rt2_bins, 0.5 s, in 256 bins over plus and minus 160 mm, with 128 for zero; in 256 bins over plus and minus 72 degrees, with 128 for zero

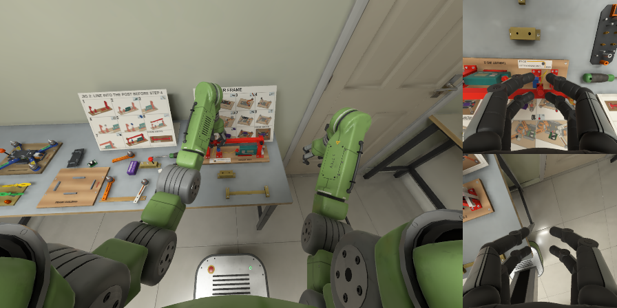R 484 -356 170, 19 -7 -98, -27 -96 1, 32, tips 19 -24 147, 18 24 147, -18 24 147, -18 -24 146. L 606 58 151, 0 0 -100, -1 100 0, 17, tips 19 17 147, 18 -16 147, -18 -17 146, -18 17 147. Base. Head -2 54. Camera 108 -4 741, 59 -2 -81, -3 -100 0

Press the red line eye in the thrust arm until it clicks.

0 128 128 128 128 128 128 191 128 128 128 128 128 128 128 128 128 128 128 128 128 128 128 128 128 128 242 128 124 128 128 133 128 128 132 128 128 124 128 128 128 128 128 128
